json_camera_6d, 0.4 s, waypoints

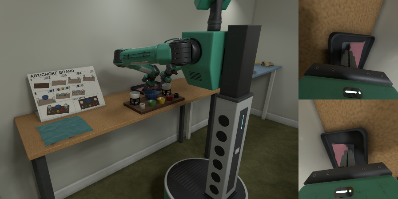R 112 -138 1758, -35 62 70, 53 75 -40, 2. L -35 -95 1646, -36 61 70, -53 -76 39, 2. Base. Camera 523, -1 -94 -35
{"right": {"position": [0.112, -0.138, 1.758], "rotation": [0.776, -0.231, 0.587, 0.525, 0.752, -0.399], "gripper": 0.002}, "left": {"position": [-0.035, -0.095, 1.646], "rotation": [-0.769, 0.228, -0.598, -0.526, -0.756, 0.389], "gripper": 0.002}, "base": [0.000, 0.000, 0.000]}

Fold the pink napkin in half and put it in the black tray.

{"right": {"position": [0.114, -0.134, 1.757], "rotation": [0.776, -0.231, 0.586, 0.525, 0.752, -0.398], "gripper": 0.003}, "left": {"position": [-0.033, -0.090, 1.644], "rotation": [-0.769, 0.227, -0.598, -0.526, -0.756, 0.389], "gripper": 0.000}, "base": [0.000, 0.000, 0.000]}
